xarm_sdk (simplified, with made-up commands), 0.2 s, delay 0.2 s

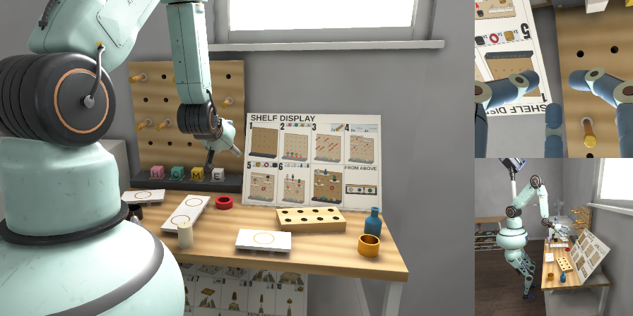R 515 -135 207, 86 -11 -51, 40 76 51, 33, tips 0 -24 147, 21 12 146, -21 12 146. Base. Camera -424 -311 502, 93 15 -33, 15 -99 -2
arm.set_servo_cartesian([514.9, -135.2, 206.6, 134.8, 44.1, 117.2])
arm.set_gripper_position(195)
arm.move_thumb(0.0, -24.3, 146.6)
arm.move_index(21.1, 12.2, 146.2)
arm.move_middle(-21.0, 12.0, 146.0)
base.move(0.0, 0.0, 0.0)

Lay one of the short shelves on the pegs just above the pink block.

arm.set_servo_cartesian([434.0, -200.7, 142.4, 141.7, 25.8, 109.4])
arm.move_thumb(0.0, -24.0, 146.6)
arm.move_index(21.5, 12.6, 146.4)
arm.move_middle(-21.1, 12.0, 146.0)
